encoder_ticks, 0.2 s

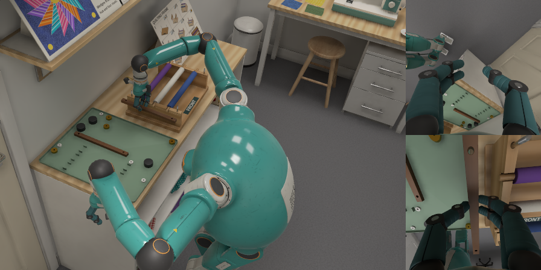R joints 109 85 -85 108 -79 84 -34, 472 -305 132, 0 -3 -100, -16 -99 3, 12, tips 0 -14 145, 12 15 146, -12 15 146. L joints 149 107 -113 128 -68 92 76, 348 340 217, 0 0 -100, 87 50 -1, 33, tips 0 26 145, 12 -25 146, -12 -25 146. Torso joints 431. Base. Camera -52 1061 1403, 12 -70 -70, -96 -25 8
3284,3010,1085,3280,1153,3006,1661,12,0,-14,145,12,15,146,-12,15,146,3745,3271,765,3499,1279,3098,2910,33,0,26,145,12,-25,146,-12,-25,146,431,0,0,2048

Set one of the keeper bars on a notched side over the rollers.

3290,3066,1102,3253,1167,3053,1573,0,0,10,132,12,-3,139,-12,-5,138,3743,3270,764,3499,1278,3096,2910,34,0,26,145,12,-25,146,-12,-25,146,431,0,0,2048
